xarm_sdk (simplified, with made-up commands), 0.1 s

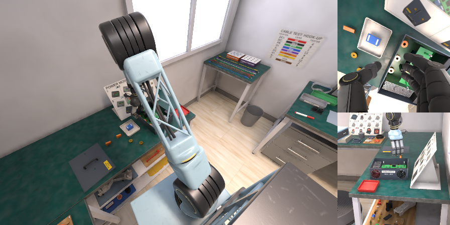R 707 -37 135, 3 3 -100, 56 -83 -1, 56, tips 0 -45 176, 30 34 178, 0 34 178, -30 34 178. Camera 7 159 862, 57 -38 -73, -55 -84 0
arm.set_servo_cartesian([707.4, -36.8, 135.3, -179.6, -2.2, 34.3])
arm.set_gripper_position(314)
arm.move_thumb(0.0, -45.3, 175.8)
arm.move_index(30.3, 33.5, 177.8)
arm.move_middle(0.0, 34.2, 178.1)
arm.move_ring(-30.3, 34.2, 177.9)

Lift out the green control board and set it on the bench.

arm.set_servo_cartesian([713.8, -78.1, 134.1, -179.4, -1.5, 25.3])
arm.set_gripper_position(278)
arm.move_thumb(0.0, -42.3, 175.8)
arm.move_index(30.3, 33.6, 178.8)
arm.move_middle(0.0, 32.4, 178.1)
arm.move_ring(-30.3, 32.4, 177.9)
